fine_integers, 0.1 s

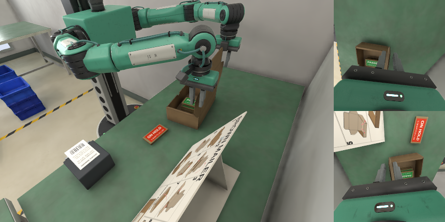R 775 -221 970, -2 0 -100, -100 -8 2, 22. L 748 104 970, -2 0 -100, 100 8 -2, 22. Base. Camera 970 -648 1339, -46 59 -66, 82 56 -7
77514,-22143,97048,23047,-21183,-206,2220,74827,10422,96985,-21273,-22935,195,2170,0,0,0

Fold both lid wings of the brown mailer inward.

77503,-22160,97095,23046,-21189,-216,2070,74837,10399,96983,-21267,-22922,198,2020,2,-1,-4
